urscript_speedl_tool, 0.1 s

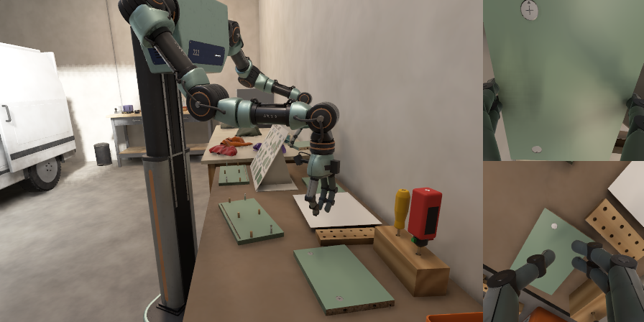R 191 311 677, -1 100 0, 72 0 70, 20, tips 0 -19 145, 12 18 147, -12 18 147. L 332 305 1452, 4 100 -7, -99 4 -10, 126, tips 0 83 140, 12 -79 143, -12 -80 143. Base. Camera 458, -1 25 97, 100 4 0

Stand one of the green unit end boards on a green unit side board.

speedl(in_tool([0.000, 0.000, 0.000, 0.00, 0.00, 0.00]), a=5) # right
rq_move(215) # right
set_thumb([0.000, 0.000, 0.000]) # right
set_index([0.000, 0.000, 0.000]) # right
set_middle([0.000, 0.000, 0.000]) # right
speedl(in_tool([0.181, 0.001, -0.067, 0.19, 0.41, 0.08]), a=5) # left
rq_move(0) # left
set_thumb([0.000, 0.000, 0.000]) # left
set_index([0.000, 0.000, 0.000]) # left
set_middle([0.000, 0.000, 0.000]) # left
set_base([0.000, 0.000, 0.00])
